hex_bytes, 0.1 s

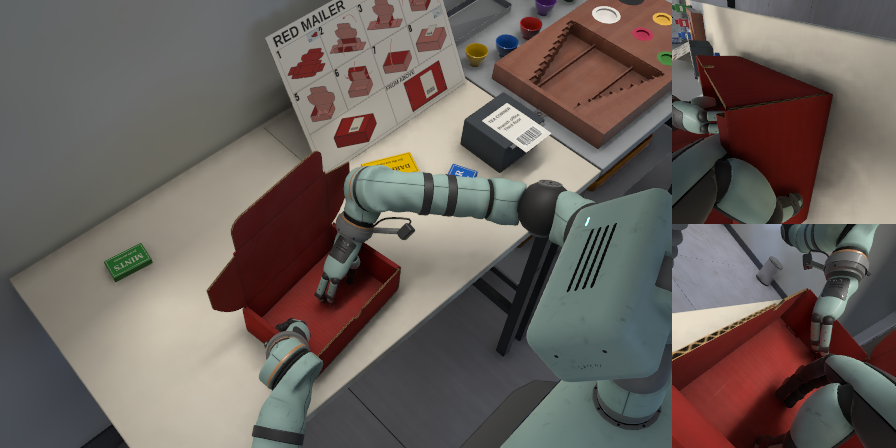R -7 1101 679, 0 100 -1, -64 -1 -77, 39, tips 13 15 104, 18 66 106, 4 67 105. L -122 1090 568, -63 71 31, -60 -18 -78, 5, tips 12 -32 102, 17 -50 103, 4 -50 103. Base. Camera 1116, -1 80 60, 100 1 0

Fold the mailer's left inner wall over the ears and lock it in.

8008008008008008007EF80C7F27FF8008008008008008007F98057F482F7FA7F3FFF8017FE7F37FF8007F4800800800800800800
